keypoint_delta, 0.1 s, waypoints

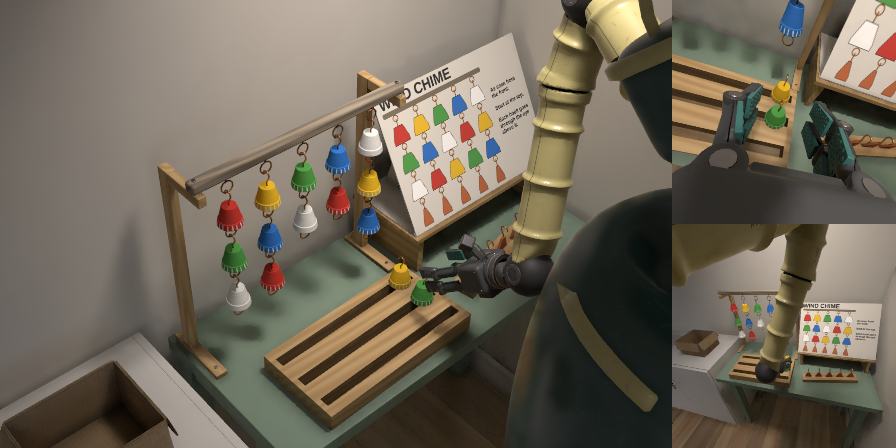R 215 1250 1299, -55 57 61, 74 0 67, 63. Camera 1403, 0 66 75, 100 -1 0

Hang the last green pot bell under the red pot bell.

R475549525501503499501503499
